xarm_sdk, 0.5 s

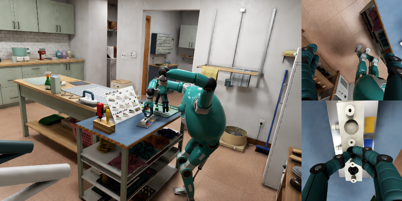R 462 -50 893, 7 -2 -100, -93 37 -7, 3, tips 0 -11 145, 12 10 147, -12 9 147. L 398 425 1156, 0 0 -100, 35 -94 1, 126, tips 0 75 145, 12 -74 147, -12 -74 147. Base. Camera 545 1737 1597, -6 -95 -29, -100 4 7
right.set_servo_cartesian([462.5, -50.2, 893.0, -175.9, 0.1, -111.8])
right.set_gripper_position(21)
right.move_thumb(0.0, -10.6, 145.4)
right.move_index(11.5, 9.7, 146.6)
right.move_middle(-11.5, 9.5, 146.7)
left.set_servo_cartesian([397.7, 425.3, 1156.3, 179.7, -0.1, 20.3])
left.set_gripper_position(850)
left.move_thumb(0.0, 75.1, 145.4)
left.move_index(11.5, -74.1, 146.5)
left.move_middle(-11.5, -74.1, 146.5)
base.move(0.0, 0.0, 0.0)

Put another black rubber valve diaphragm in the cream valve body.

right.set_servo_cartesian([463.8, -51.2, 893.0, -178.0, 0.0, -111.8])
right.set_gripper_position(0)
right.move_thumb(0.0, -4.5, 142.9)
right.move_index(11.5, 5.4, 144.9)
right.move_middle(-11.5, 5.0, 145.0)
left.set_servo_cartesian([397.8, 425.4, 1156.2, 179.7, 0.0, 20.3])
